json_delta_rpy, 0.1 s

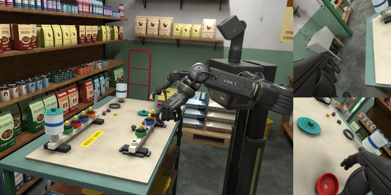R 286 -519 74, 0 0 -100, 99 -17 0, 73, tips 12 -3 104, 20 82 106, 6 82 106, -8 33 56, -18 33 50. L 532 405 264, 0 0 -100, -98 -20 1, 28, tips 13 -11 90, 13 -67 92, 5 -37 62, -9 -34 55, -18 -33 50. Base. Camera 814 1207 598, -23 -93 -28, -97 23 5

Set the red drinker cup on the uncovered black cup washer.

{"right": {"position": {"x": 0.1, "y": -0.2, "z": -4.8}, "grip": 0.91}, "left": {"grip": 0.36}}
